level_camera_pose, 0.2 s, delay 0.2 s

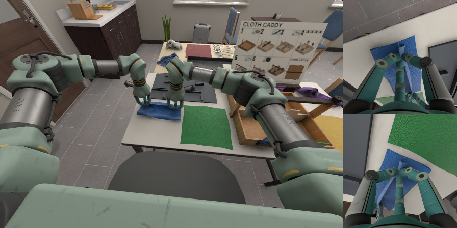R 23 499 432, 0 100 0, -20 0 -98, 0, tips 0 -12 144, 5 3 144, -5 2 144. L -152 500 460, 0 100 0, -12 0 99, 0, tips 0 13 147, 5 -1 149, -5 -2 149. Base. Head 5 52. Camera 531, 0 79 61, 100 0 0
R506625358500600500480500402000t500500500i500500500m500500500 L462625365500600500488500599000t500500500i500500500m500500500 B500500500 E500500

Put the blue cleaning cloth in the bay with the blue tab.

R506624357500600500479500402013t500516490i478488482m523488482 L462624364500600500488500599031t500476485i468516473m531518473
